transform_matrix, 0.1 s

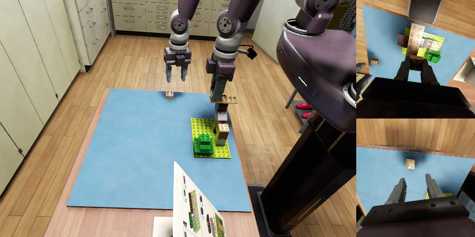R 469 -217 1004, 0 0 -100, -96 -27 0, 51. L 340 -37 1074, 0 1 -100, -7 100 1, 31. Base. Camera 495 540 1495, -5 -72 -69, -100 0 7
right matrix: 0.271 -0.963 0.002 0.469 -0.963 -0.271 -0.002 -0.217 0.003 -0.001 -1.000 1.004; gripper: 0.051
left matrix: -0.997 -0.072 0.003 0.340 -0.072 0.997 0.014 -0.037 -0.004 0.014 -1.000 1.074; gripper: 0.031
base: 0.000 0.000 0.000

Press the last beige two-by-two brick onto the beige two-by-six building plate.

right matrix: 0.078 -0.997 0.013 0.486 -0.997 -0.078 -0.010 -0.235 0.011 -0.012 -1.000 0.970
left matrix: -1.000 -0.021 -0.002 0.336 -0.021 1.000 0.006 -0.051 0.002 0.006 -1.000 1.067; gripper: 0.000
